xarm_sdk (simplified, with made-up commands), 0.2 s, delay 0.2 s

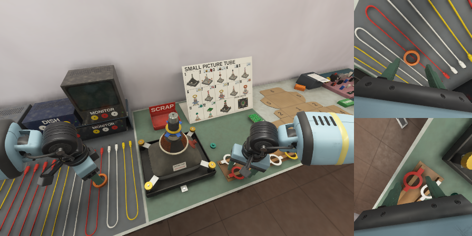R 435 -247 36, 0 0 -100, 40 92 0, 64. L 413 300 60, 0 1 -100, 67 74 1, 67. Base. Head 0 44. Camera 196 -1 555, 72 0 -70, -1 -100 0
right.set_servo_cartesian([435.3, -247.1, 35.5, 180.0, -0.2, 156.3])
right.set_gripper_position(495)
left.set_servo_cartesian([413.3, 299.5, 60.0, 179.7, -0.2, 137.9])
left.set_gripper_position(514)
base.move(0.0, 0.0, 0.0)
head.move(-0.3, 44.2)

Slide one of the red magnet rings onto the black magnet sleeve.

right.set_servo_cartesian([434.6, -246.6, 25.2, 179.9, -0.1, 156.3])
left.set_servo_cartesian([413.4, 299.5, 60.0, 179.7, -0.1, 137.9])
base.move(0.0, -0.1, 0.0)
